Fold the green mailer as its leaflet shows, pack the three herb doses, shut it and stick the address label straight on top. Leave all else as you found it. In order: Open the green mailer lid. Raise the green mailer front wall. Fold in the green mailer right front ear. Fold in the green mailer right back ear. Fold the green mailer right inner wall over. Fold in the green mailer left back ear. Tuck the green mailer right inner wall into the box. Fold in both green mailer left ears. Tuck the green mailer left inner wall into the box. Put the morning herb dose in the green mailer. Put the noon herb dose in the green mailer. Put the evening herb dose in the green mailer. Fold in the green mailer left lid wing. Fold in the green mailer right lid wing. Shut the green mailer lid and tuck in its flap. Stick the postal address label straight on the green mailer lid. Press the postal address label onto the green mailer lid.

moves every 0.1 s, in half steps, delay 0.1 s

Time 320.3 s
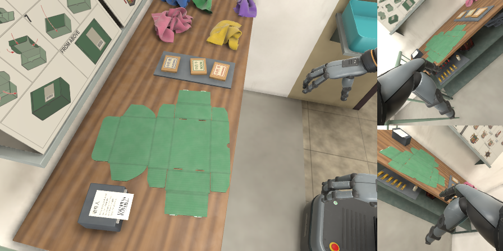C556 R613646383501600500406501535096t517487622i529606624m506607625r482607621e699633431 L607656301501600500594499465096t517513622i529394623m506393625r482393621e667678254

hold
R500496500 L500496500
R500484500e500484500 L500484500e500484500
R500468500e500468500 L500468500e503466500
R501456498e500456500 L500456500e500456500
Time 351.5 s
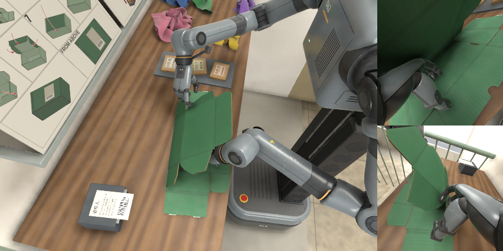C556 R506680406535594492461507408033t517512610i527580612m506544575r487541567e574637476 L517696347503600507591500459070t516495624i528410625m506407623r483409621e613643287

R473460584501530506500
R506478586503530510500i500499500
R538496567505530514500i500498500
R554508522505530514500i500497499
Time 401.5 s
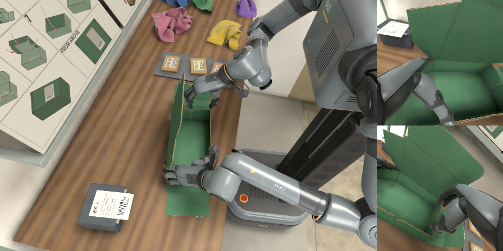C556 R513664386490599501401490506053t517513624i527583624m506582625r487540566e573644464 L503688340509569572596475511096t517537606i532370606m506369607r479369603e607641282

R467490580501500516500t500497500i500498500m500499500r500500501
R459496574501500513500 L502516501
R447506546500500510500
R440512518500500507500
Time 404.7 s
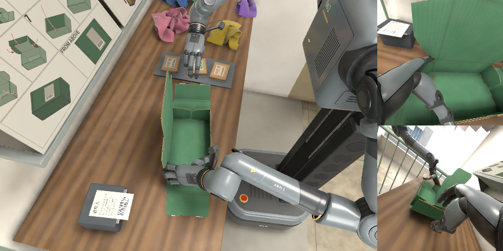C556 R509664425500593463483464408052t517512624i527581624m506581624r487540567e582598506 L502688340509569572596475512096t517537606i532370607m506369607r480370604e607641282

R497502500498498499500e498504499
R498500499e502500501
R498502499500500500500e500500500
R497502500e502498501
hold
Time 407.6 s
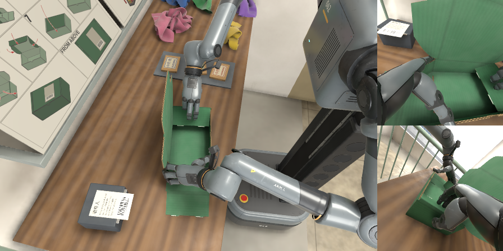C556 R508685392498599484488484402040t517521623i526576624m506578624r487541563e554599488 L503688340509569572596475512096t517537606i532370606m506369607r479369604e607641282

R496512512517500497500r500500501 Lr500501500
R496512522500502500500
R496516526493502500500t500504499i500496500m500496500
R497520518496500499500m500494500 Lr500500501
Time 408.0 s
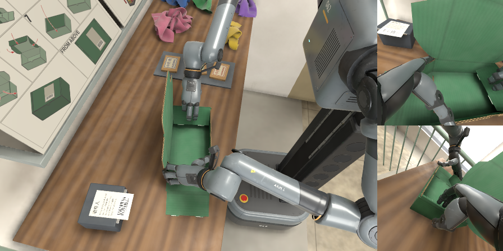C556 R508687395499600495487495401042t517521623i526578625m506580624r487541563e552597487 L503688340510568572596475511096t517537606i532371607m506369607r479369603e607641282

R497520510 Lr500500501
hold
L500516500i500501501
hold
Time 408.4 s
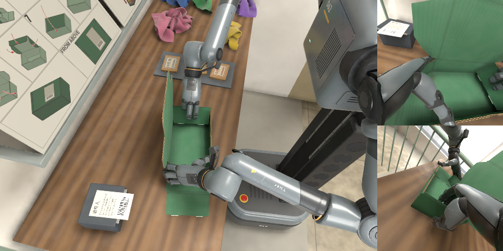C556 R507688395497600493488493401036t517524622i526576625m506577625r487541562e553597487 L503688340509569572596475511096t517537606i532370606m506369607r480369604e607641282

hold
R497520510516502495500
R497522508531502491500 Lt492494503
R498522506534502490500r500500501
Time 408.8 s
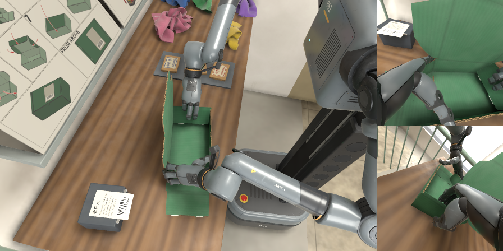C556 R507688396498600504488504401036t517524622i526576625m506577625r487541561e550595484 L503688340509569572596475511096t517537606i532370606m506369607r479369604e607641282

R497520508531502491500r500500501
R498520506529502491500i500497500
R498518506526502492500 L499518502
R498518506518502493500 Lr500500499
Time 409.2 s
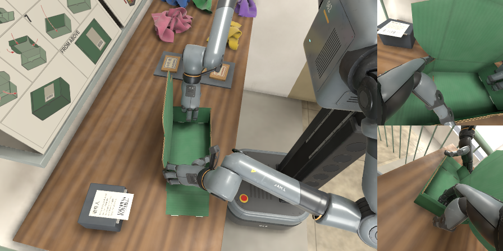C556 R507688396501598522488522403034t517524622i526574625m506576624r487541560e546594479 L503688340509569572596475512096t517537606i532370606m506369607r480369604e607641282

R499516509 L500516500
R499516512504502495500 Lt491494503
R499514512
R499512512501502496500
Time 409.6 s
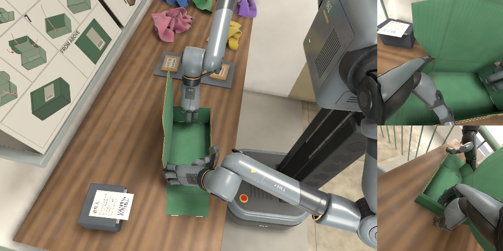C556 R507688396502596527488527404034t517524622i526574625m506576624r487541560e544593476 L503688340509569572596475511096t517537606i532370606m506369607r479369603e607641282

R499502512490502497500r500500501e510496517 Lr500500501
R499492514480502500500
R499486514478500499500
R499486512481500499500 Li500501500
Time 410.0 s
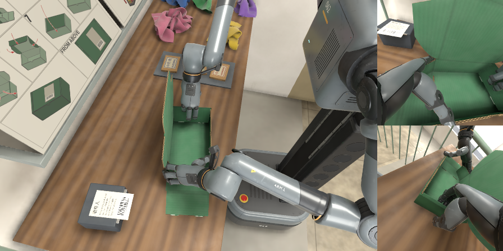C556 R508686397501599515487515402036t517524622i526576625m506577625r487541561e547592482 L503688341509569572596475511096t517537606i532371607m506369607r479369604e607641282

R497496510490500500500
R496508509 L501514498t491494504
R497516508
R497522508
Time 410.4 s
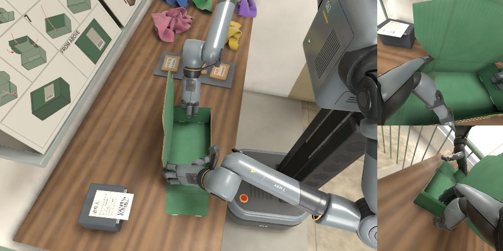C556 R508686398501599511488511401036t517525622i526576625m506577625r487541561e549593484 L503688341510569572596475511096t517537606i532371606m506369607r479369604e607641282

R497528508t500501500m500496499 Li500500501
R499532509t500502500i500496499m500495499 L498516499
Rr500501500
Rt500503500i500495500m500495500
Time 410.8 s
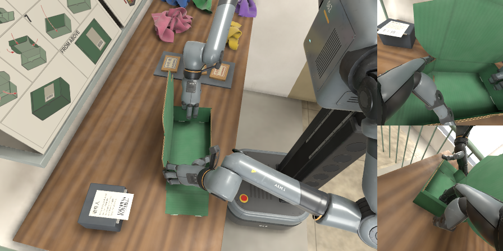C556 R507688397498600510488509401032t517526622i526574624m506575624r487541559e549594483 L503688340509568572596475511096t517537606i532370606m506369607r479369604e607641282

Rt500504500m500495500
Rt499494501i500500501m500499501r500498506
Rr500499506 Lt490494503
R499528514r500499507
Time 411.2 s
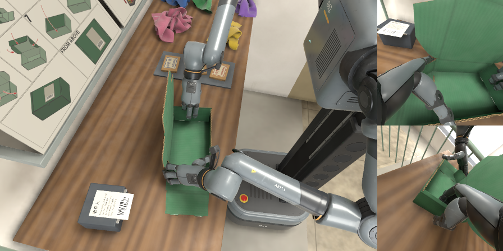C556 R507688397498599510488510401034t517523623i526573625m506574625r487540560e549594483 L503688340509569572596475511096t517537606i532370606m506369607r479369604e607641282

R499532512m500498500r500500507
R499536512i500499499r500500507
R501540513r500500508 L497518500
R499544514r500500509 Li500502501
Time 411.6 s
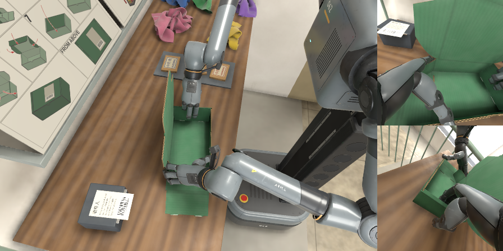C556 R507688397496600509488509401036t516521623i526573624m506574625r487539562e549595484 L503688340509569572596475512096t517537606i532369606m506369607r479369604e607641282

R499544514r500501510
Rr500502510 Lt491494503
Rm500498499r500503510
L496520499
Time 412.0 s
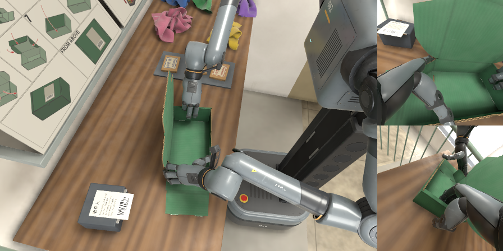C556 R507688397495600509488508401036t516521623i526573624m506574625r487538565e550595484 L503688341509569572596475512096t517537606i532370606m506369607r479369604e607641282

R501542513r500504510 Li500502501
R501534513496504485500r500504510
R502524511485504487500m500497499r500505510 Lr500500499
R500516510479502487500m500496499
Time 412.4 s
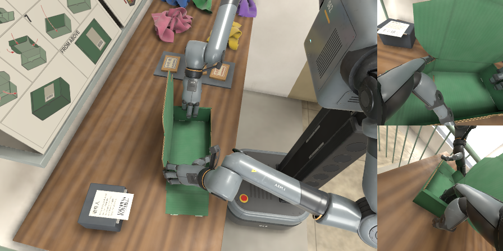C556 R507688398496600504487503401037t516521623i526574624m506575625r487539568e550595485 L503688341509569572596475512096t517537606i532370606m506369607r480369604e607641282

R498506506479502487500i500498500m500495499
R499510502487502491500r500503506 L498518499i500502501
R498516499m500493498r500502503 L500516497r500499500
R498522499
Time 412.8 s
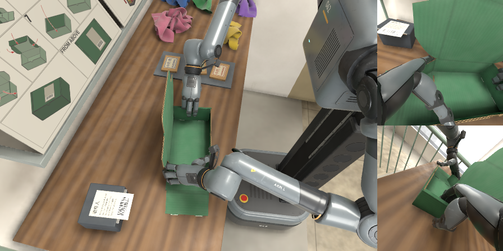C556 R508688398499599490486490402037t516521623i526573625m506575625r487542573e555598489 L503688341510569572596475512096t517537606i532371606m506369607r479369603e607641282

R498528499503500492500i500498500r500501501e491506489 L498516499
R500530497514500491500m500494498r500500501 Li500501502
R500532497529498487500m500494498r500500501 L498518499
R500534497535498486500r500500501
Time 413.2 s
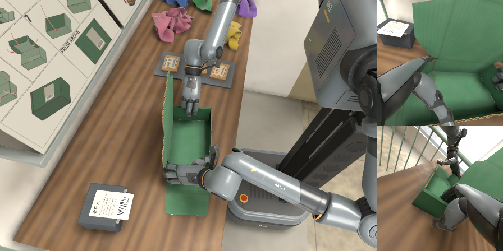C556 R507688398498600495486495401035t516521623i526572625m506573624r487542570e553596488 L503688341509569572596475512096t516537606i532370606m506369607r479369603e607641282

R501534498535500486500i500501500m500495499r500501502
R502534501533502485500r500500502 L496520499
R502534501532500484500
R503532502531500485500m500497500r500501505 L498520499t492493504
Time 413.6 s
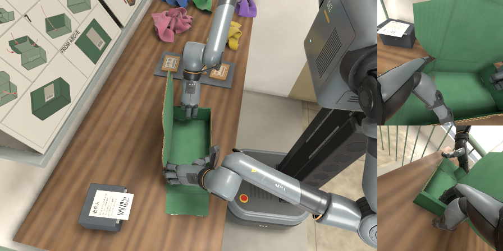C556 R507688397501598519486519403034t516521623i526573625m506570624r487539563e545592479 L503688341509569572596475512096t517537606i532370606m506369607r479369604e607641282

R504530505529500487500r500501506
R502528507522500486500m500499500e477498461
Rm500500501r500501507 L498518499
Rm500501501 Lt491493504
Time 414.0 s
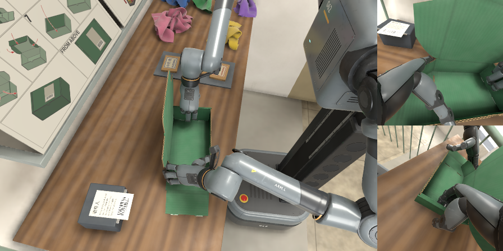C556 R507688396504595532487532406034t516521623i526573625m506570624r487539563e541590473 L503688340509569572596475512096t517537606i532370606m506369607r479369604e607641282

R503524512503502492500r500501508
Rm500501500 Lr500501500
Rm500501500r500501509
Rm500501500 Lt490493504
R505516514490502493500m500501500r500502510 Li500502501
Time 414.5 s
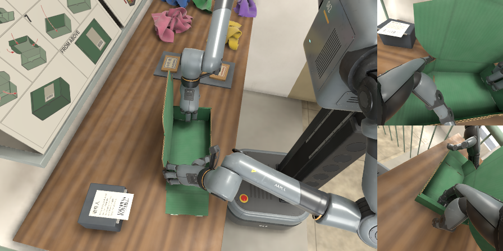C556 R507688396504594533487533407035t516521623i526573625m506572625r487539564e541590472 L503688340509569572596475512096t517537606i532370607m506369607r480370604e607641282

R504504518475502494500 Lr500499500
R503498520471502496500r500502508
R500496520474502498500r500501506 L500516500
R500502517484502498500r500499502
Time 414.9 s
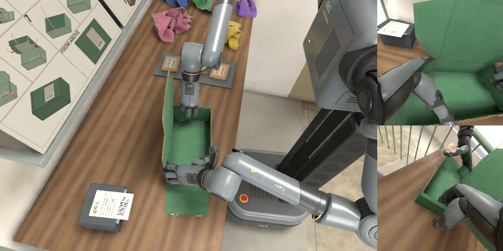C556 R508686398504599517487517402037t516521623i526574625m506575625r487542573e547591482 L503688341509569572596475512096t517537606i532371607m506369607r480370604e607641282

R499508512492502497500m500497499r500498501
R499516509i500497500m500495499r500499497
R499526509m500494498r500500496
R500534510r500500496
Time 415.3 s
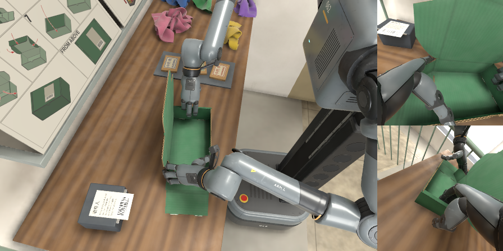C556 R508686399503599510487511401038t516521623i526574625m506575625r487541572e548592483 L503688341509569572596475511096t517537606i532371607m506369607r479369604e607641282

R501540513i500498499m500495498r500499498 Li500501501
R501542516m500496499r500499499 L498516499
Rm500497500r500499501 Li500501501
Ri500501500r500498501 L498518499
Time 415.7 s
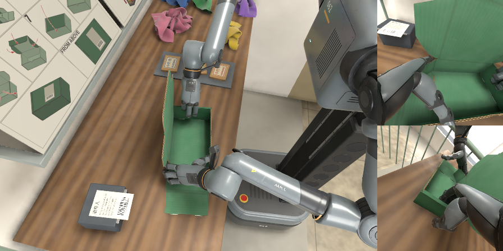C556 R507687398500600509487509401034t516521623i526572624m506572624r487541567e548593483 L503688341509569572596475512096t517537606i532370606m506369607r479369604e607641282

hold
hold
R503540520m500500501 Lt490492504
R504542522r500498503
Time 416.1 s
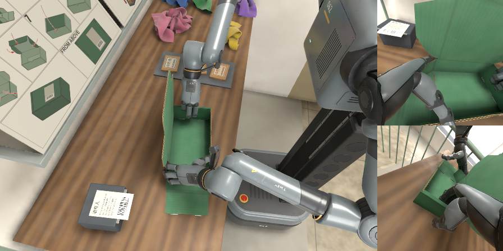C556 R507688398500600510488510401034t516521623i526572624m506571624r487541565e548593483 L503688341509568572596475512096t517537606i532370606m506369607r479369604e607641282

R504544522
Rm500501500
Rr500498504 Li500502501
hold
Rm500501500
R504534522495506489500r500499504
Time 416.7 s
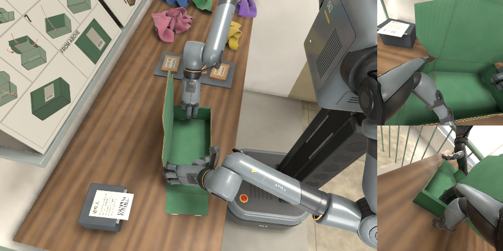C556 R507688398499600509488509401035t516521623i526572624m506572625r487540565e548593483 L503688341509569572596475512096t517537606i532370606m506369607r479369604e607641282

R503526520483506490500 Lt489493504
R503518517477504491500r500499503 L498518499
R501510513476504492500r500498501
R500512507483504493500
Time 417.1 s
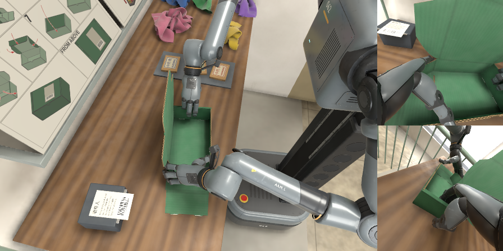C556 R508687399499600496487496401036t516521623i526573624m506574625r487540570e552594487 L503688341509569572596475512096t517537606i532371606m506369607r479369604e607641282

R499516502r500499498 L500516497
R499522502m500498499e498504496
R500528503r500500498 L498516499i500501501
R500532503512500494500r500500498 L500516497
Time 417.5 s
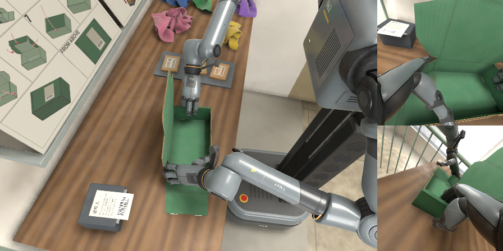C556 R508688398499599490486490401036t516521623i526573624m506573625r487539568e554596488 L503688341509569572596475512096t517537606i532370606m506369607r479369604e607641282

R502534501525500489500r500500499
R501536498532502486500 L497518498
R503538500532502486500r500501501
R503538502531500485500r500501502 L497520498t491493504
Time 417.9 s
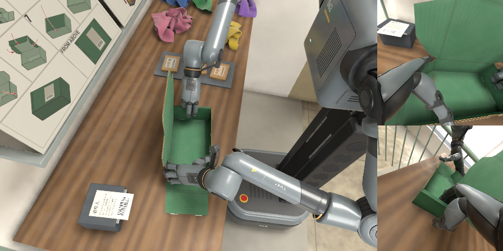C556 R507688398499600508486508401035t516521623i526573624m506573624r487538562e548592483 L503688341509569572596475512096t516537606i532369606m506369607r479369604e607641282

R503536502529500484500r500501504
R503534502526502484500r500501506
R504532505526502484500r500502507 Li500503502
R505530506528500486500r500502508e473494456
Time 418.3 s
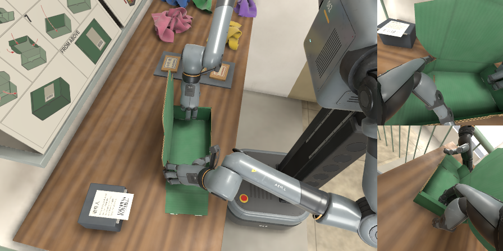C556 R507688397502597526487526404035t516521623i526573624m506572624r487538560e543590476 L503688341509569572596475512096t517537606i532370606m506369607r479369604e607641282

R505528506527500487500r500503509e474498454 L497518498
R504526508518502489500r500503509
Rr500503509
Rr500502509
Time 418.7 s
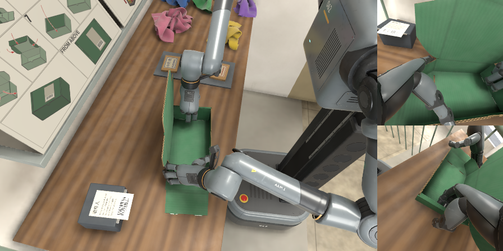C556 R507688397504593538487538408035t516521623i526573624m506572624r487540562e539588470 L503688341509569572596475512096t517537606i532370606m506369607r480369604e607641282

Rr500502511
Rr500502511 Li500502502
Rr500502512
R502524511499502492500r500503511
R503514517485502494500
